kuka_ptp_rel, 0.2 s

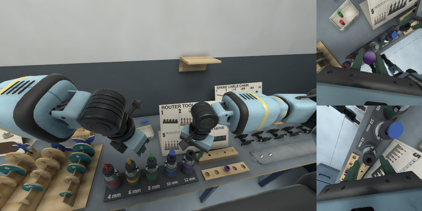R joints 108 51 -106 130 89 -80 124, 332 -204 173, 0 0 -100, 72 69 0, 58. L joints 114 25 -92 126 88 -76 57, 332 14 275, 23 -21 -95, -72 -70 -2, 33. Torso joints 513. Base. Head -10 36. Camera 104 -16 605, 80 -15 -58, -18 -98 0

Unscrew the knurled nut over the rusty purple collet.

R: PTP_REL {A1 0.35, A2 -0.21, A3 -1.04, A4 -0.05, A5 -0.40, A6 0.75, A7 7.68}
L: PTP_REL {A1 0.17, A2 0.01, A3 0.11, A4 0.04, A5 0.07, A6 -0.08, A7 0.03}
L: GRIP(0.4)
